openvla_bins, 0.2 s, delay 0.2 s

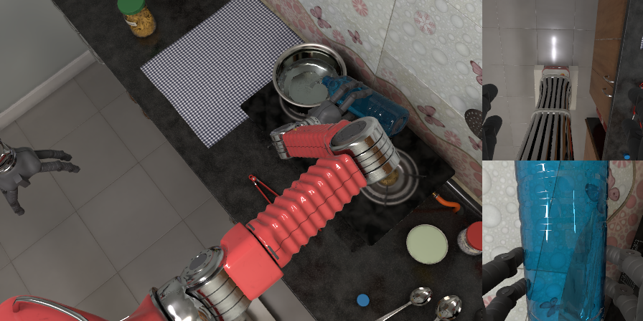R 314 -155 1252, 84 -45 30, 9 66 75, 73, tips 19 -42 146, 18 47 147, -18 46 147, -18 -42 147. L -437 51 1057, 13 34 93, 77 -62 12, 126, tips 18 74 147, 18 -74 147, -18 -74 147, -18 74 147. Camera 1454, -13 -34 -93

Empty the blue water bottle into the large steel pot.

127 127 127 123 131 128 118 128 128 128 128 128 128 128 128 128 128 128 128 128 128 128 128 128 128 255 128 128 128 128 128 128 128 128 128 128 128 128
